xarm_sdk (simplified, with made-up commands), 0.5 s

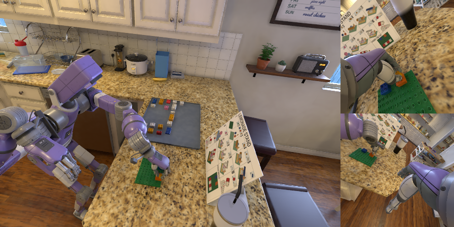R 381 -334 245, 0 0 -100, 100 0 0, 96, tips 15 -12 123, 21 106 124, 4 106 125, -13 107 122. L 678 -118 44, 1 0 -100, -99 -13 -1, 7, tips 15 -36 124, 23 -58 125, 7 -58 125, -11 -43 55. Base. Camera 811 -610 782, -18 79 -58, 96 27 8
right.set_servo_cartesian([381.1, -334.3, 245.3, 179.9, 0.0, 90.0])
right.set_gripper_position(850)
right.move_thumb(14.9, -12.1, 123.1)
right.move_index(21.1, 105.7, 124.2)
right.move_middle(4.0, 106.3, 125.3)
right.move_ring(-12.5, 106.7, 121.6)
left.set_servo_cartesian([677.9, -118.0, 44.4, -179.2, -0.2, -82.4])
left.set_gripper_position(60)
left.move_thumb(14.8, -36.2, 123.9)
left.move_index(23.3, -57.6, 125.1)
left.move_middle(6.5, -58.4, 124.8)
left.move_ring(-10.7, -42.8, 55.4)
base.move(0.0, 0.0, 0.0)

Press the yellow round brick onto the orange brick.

right.set_servo_cartesian([382.0, -334.6, 245.3, 180.0, 0.0, 90.0])
left.set_servo_cartesian([678.0, -117.9, 50.3, -179.4, -0.1, -82.4])
left.set_gripper_position(0)
left.move_thumb(17.1, -53.9, 117.5)
left.move_index(21.7, -49.0, 122.3)
left.move_middle(6.0, -49.4, 120.9)
left.move_ring(-10.8, -42.8, 55.3)
base.move(0.2, -0.1, 0.0)
